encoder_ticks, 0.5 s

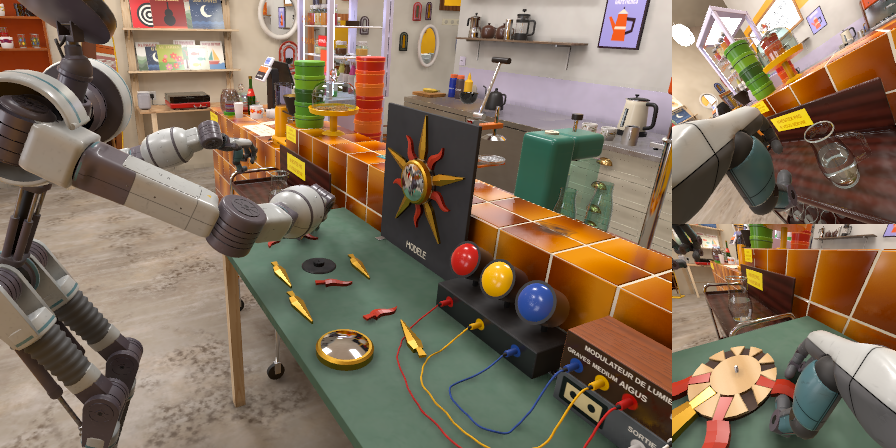R joints 84 4 -83 66 88 -43 0, 677 329 1, -36 25 -90, 53 85 2, 19, tips 25 30 133, 25 83 136, 9 55 83. L joints -8 45 37 124 8 -74 58, 475 715 147, 23 28 -93, -52 -78 -36, 18, tips 24 -31 133, 25 -85 135, 9 -54 93. Torso joints 481. Base. Camera 572 -1304 707, 12 92 -38, 99 -12 2
3008,2090,1100,2799,3054,1555,2052,19,25,30,133,25,83,136,9,55,83,1960,2558,2470,3462,2141,1206,2712,18,24,-31,133,25,-85,135,9,-54,93,481,0,0,2048

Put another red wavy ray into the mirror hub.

3011,2091,1101,2804,3052,1553,2057,19,24,31,133,25,85,135,9,54,92,1960,2558,2470,3462,2141,1206,2712,18,24,-31,133,25,-85,135,9,-54,92,481,0,0,2048
